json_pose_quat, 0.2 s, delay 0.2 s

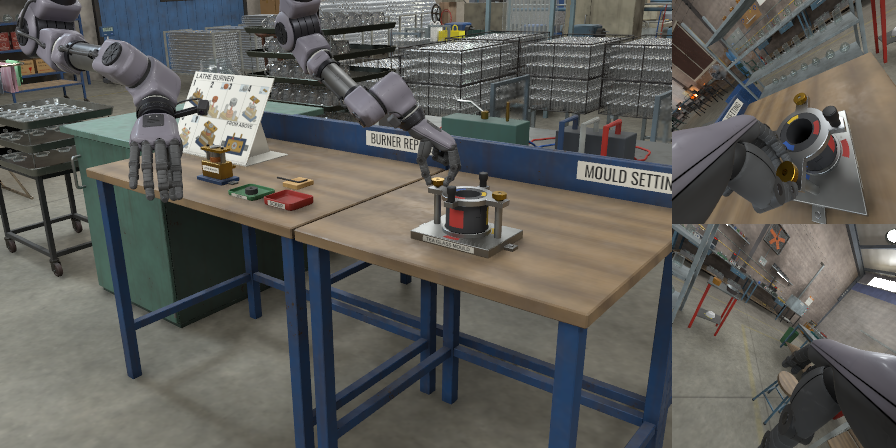R 282 -264 241, 26 -13 -96, 87 -40 30, 96, tips 15 -12 123, 26 105 124, 5 106 125, -16 106 122, -40 102 103. L 243 386 124, -1 0 -100, -72 -69 0, 21, tips 14 -29 124, 22 -66 125, 5 -64 125, -12 -43 56, -28 -40 51. Base. Camera 1281 -689 552, -75 57 -33, 61 79 -4
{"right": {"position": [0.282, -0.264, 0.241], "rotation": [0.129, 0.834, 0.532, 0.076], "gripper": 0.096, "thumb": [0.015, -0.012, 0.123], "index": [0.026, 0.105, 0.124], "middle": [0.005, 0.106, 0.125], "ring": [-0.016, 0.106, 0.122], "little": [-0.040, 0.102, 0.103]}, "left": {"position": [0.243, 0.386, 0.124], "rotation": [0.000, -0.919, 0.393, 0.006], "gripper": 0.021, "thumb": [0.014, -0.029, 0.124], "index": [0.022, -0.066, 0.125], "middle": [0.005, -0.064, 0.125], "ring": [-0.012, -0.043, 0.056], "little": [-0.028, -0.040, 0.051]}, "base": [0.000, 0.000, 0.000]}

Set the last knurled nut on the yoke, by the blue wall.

{"right": {"position": [0.282, -0.264, 0.242], "rotation": [0.130, 0.834, 0.531, 0.076]}, "left": {"position": [0.243, 0.386, 0.123], "rotation": [0.001, -0.711, 0.703, 0.001], "gripper": 0.005, "thumb": [0.018, -0.051, 0.117], "index": [0.021, -0.054, 0.122], "middle": [0.005, -0.054, 0.122], "little": [-0.028, -0.041, 0.051]}}
